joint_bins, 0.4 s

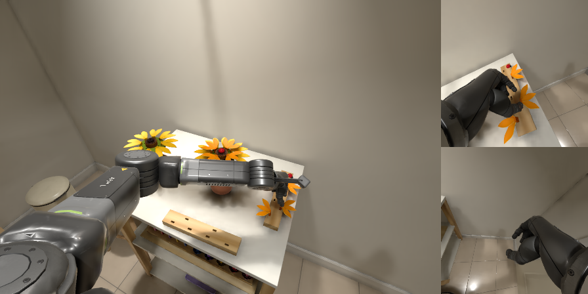R joints 52 65 -35 115 58 -85 60, 478 -332 1096, 7 20 -98, 94 -33 0, 17, tips 15 25 125, 15 69 126, 7 44 74, -10 41 66, -21 39 59. L joints 62 33 -81 92 35 -56 80, 548 72 886, 2 -29 -96, -100 -8 1, 17, tips 15 -25 125, 15 -69 126, 7 -44 74, -10 -40 66, -22 -39 59. Torso joints 362. Base. Head 30 39. Camera 69 41 1465, 67 39 -63, 50 -87 0

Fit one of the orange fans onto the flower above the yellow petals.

129 128 128 128 128 127 128 45 128 128 128 128 128 128 128 128 128 128 128 128 128 128 128 125 126 125 122 124 134 130 44 128 128 128 128 128 128 128 128 128 128 128 128 128 128 128 127 128 128 128 128 128
